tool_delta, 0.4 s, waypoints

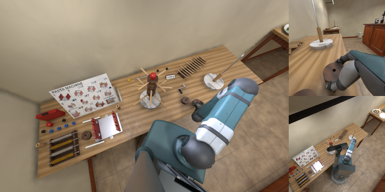R 494 873 339, -6 71 71, 100 0 8, 66, tips 16 8 124, 23 91 128, 7 87 125. Base. Camera 1737, 0 90 43, 100 0 0

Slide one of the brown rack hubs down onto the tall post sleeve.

R510500489500500500485t500512499i500502499m500487498
